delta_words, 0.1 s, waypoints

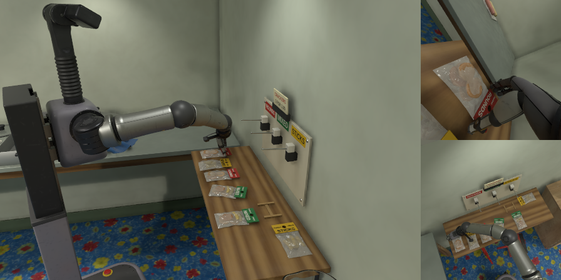R 41 671 1360, 17 99 4, -18 -1 98, 79, tips 13 -7 104, 17 85 105, 3 86 105, -11 86 103. Base. Camera 688, -1 41 91, 100 2 0

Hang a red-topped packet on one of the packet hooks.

R right 1 down 5 tipaway 0 open 1t500500500i500500500m500500500r500500500 B500500500
